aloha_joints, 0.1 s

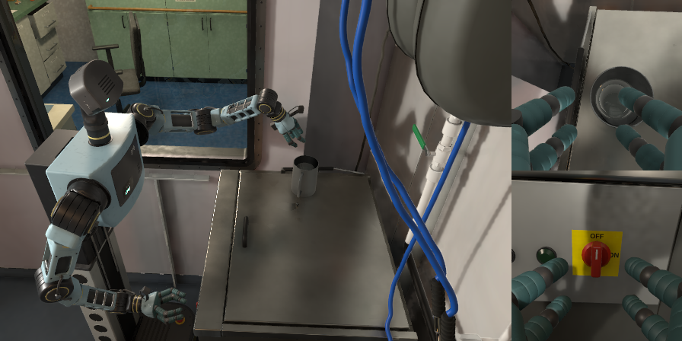R joints -29 13 -36 65 -144 -66 -118, 272 -145 806, 100 8 0, 8 -100 5, 45, tips 19 -31 131, 19 31 131, -19 31 131, -19 -31 131. L joints 55 43 -26 88 33 -95 114, 630 392 1193, 54 24 -81, 23 -96 -13, 35, tips 19 25 131, 19 -26 131, -19 -25 131, -19 25 131. Torso joints 830. Camera 616 -921 2067, -9 78 -62, 99 12 1
[0.959, 0.745, -0.462, 1.543, 0.582, -1.665, 1.988, 0.31, 0.019, 0.025, 0.131, 0.019, -0.026, 0.131, -0.019, -0.025, 0.131, -0.019, 0.025, 0.131, -0.514, 0.223, -0.630, 1.135, -2.515, -1.147, -2.068, 0.41, 0.019, -0.031, 0.131, 0.019, 0.031, 0.131, -0.019, 0.031, 0.131, -0.019, -0.031, 0.131, 0.830]

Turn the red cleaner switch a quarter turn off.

done
